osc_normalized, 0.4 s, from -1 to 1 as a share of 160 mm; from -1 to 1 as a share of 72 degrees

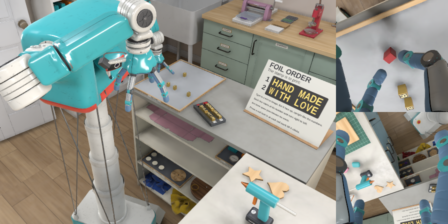R 380 -300 523, 0 0 -100, 0 100 0, 126, tips 0 -73 123, 72 0 123, 0 72 123, -72 0 123. L 61 553 55, 2 0 -100, -7 100 0, 27, tips 0 20 123, 93 0 112, 0 -20 123, -97 0 108. Base. Camera 699 -923 990, -29 74 -61, 93 36 1

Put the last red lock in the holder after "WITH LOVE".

[0.000, 0.000, 0.000, 0.000, 0.000, 0.000, -1.00, 0.000, 0.000, 0.000, 0.000, 0.000, 0.000, 0.000, 0.000, 0.000, 0.000, 0.000, 0.000, 0.000, -0.026, -0.042, 0.000, 0.000, 0.019, 0.58, 0.000, 0.000, 0.000, 0.000, 0.000, 0.000, 0.000, 0.000, 0.000, 0.000, 0.000, 0.000, 0.000, 0.000, 0.000]
